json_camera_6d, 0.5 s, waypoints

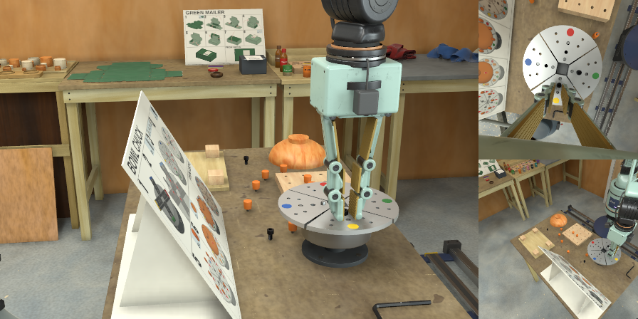R 179 74 941, 1 94 34, 99 -7 16, 18. Base. Camera 507, -1 -94 -34
{"arm": {"position": [0.179, 0.074, 0.941], "rotation": [-0.171, -0.336, 0.926, 0.985, -0.068, 0.158], "gripper": 0.018}, "base": [0.000, 0.000, 0.000]}

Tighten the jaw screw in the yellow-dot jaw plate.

{"arm": {"position": [0.184, 0.073, 0.942], "rotation": [-0.522, -0.289, 0.803, 0.853, -0.185, 0.488], "gripper": 0.000}, "base": [0.000, 0.000, 0.000]}
